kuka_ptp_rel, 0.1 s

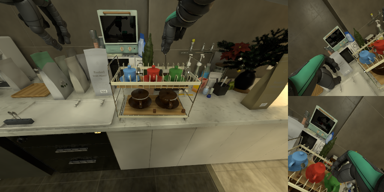R joints 129 42 -89 107 68 -78 70, 542 -82 402, 36 7 -93, 93 -2 36, 0, tips 15 39 123, 24 51 125, 7 51 126, -10 43 55, -22 42 50. L joints 108 66 -50 124 73 -96 50, 440 232 437, 37 1 -93, -93 0 -37, 17, tips 15 -31 124, 24 -63 125, 6 -63 125, -10 -40 66, -22 -39 60. Torso joints 262. Base. Head 0 30. Camera 138 1 472, 81 0 -59, 0 -100 0

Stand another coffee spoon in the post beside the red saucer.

R: PTP_REL {A1 -0.13, A2 -0.05, A3 -0.06, A4 -0.04, A5 -0.14, A6 0.09, A7 0.05}
R: SET_thumb({thumb_x -0.4, thumb_y -2.7, thumb_z 0.9})
R: SET_middle({middle_x 0.0, middle_y 1.0, middle_z 0.2})
L: PTP_REL {A1 -0.05, A2 0.03, A3 -0.02, A4 -0.05, A5 -0.02, A6 0.07, A7 -0.05}
L: GRIP(16.8)
